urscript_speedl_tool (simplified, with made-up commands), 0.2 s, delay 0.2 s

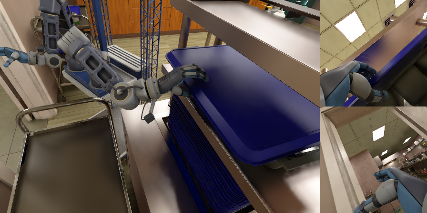R -666 389 639, -29 -12 -95, -86 -41 31, 81, tips 13 -10 103, 18 89 104, 3 90 105, -11 90 102. L 132 283 381, 95 29 8, -28 96 -5, 48, tips 13 -8 104, 18 -69 105, 3 -68 105, -11 -71 102. Camera 1551, 5 70 71, 100 -7 0

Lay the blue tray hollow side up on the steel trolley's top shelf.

right: speedl(in_tool([0.000, 0.000, 0.000, 0.00, 0.00, 0.00]), a=5)
right: rq_move(0)
right: set_thumb([0.000, 0.000, 0.000])
right: set_index([0.000, 0.000, 0.000])
right: set_middle([0.000, 0.000, 0.000])
right: set_ring([0.000, 0.000, 0.000])
left: speedl(in_tool([-0.008, -0.005, -0.002, 0.00, 0.00, 0.00]), a=5)
left: rq_move(97)
left: set_thumb([0.000, 0.000, 0.000])
left: set_index([0.000, 0.000, 0.000])
left: set_middle([0.000, 0.000, 0.000])
left: set_ring([0.000, 0.000, 0.000])
